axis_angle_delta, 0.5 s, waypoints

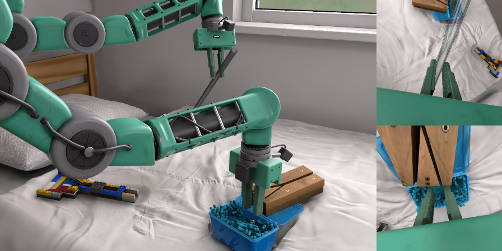R 468 -136 104, 0 0 -100, 32 -95 0, 22. L 524 185 335, -6 -42 -91, -99 13 0, 15. Base. Camera 53 -827 595, 33 88 -34, 94 -35 0

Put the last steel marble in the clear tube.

right position: 0.0 0.1 -4.1; rotation: -0.06 0.95 0.30 0.2; gripper: 0.0
left position: 0.0 0.0 0.0; rotation: 1.00 -0.03 -0.01 0.1; gripper: 0.0
